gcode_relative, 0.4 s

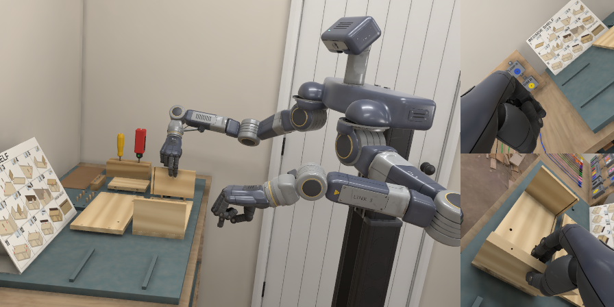R 525 -400 150, 0 1 -100, 19 98 0, 10, tips 15 33 125, 23 58 126, 6 58 125, -10 43 56, -22 42 51. L 443 310 256, 39 -14 -91, -86 31 -42, 0, tips 21 -44 80, 18 -48 125, 6 -44 74, -10 -40 66, -22 -39 60. Base. Camera 615 1264 678, -17 -95 -25, -98 15 10

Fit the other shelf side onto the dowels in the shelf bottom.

T1 G91 G1 X0.7 Y1.2 Z-4.4 A0.0 B0.0 C0.0 S0.0
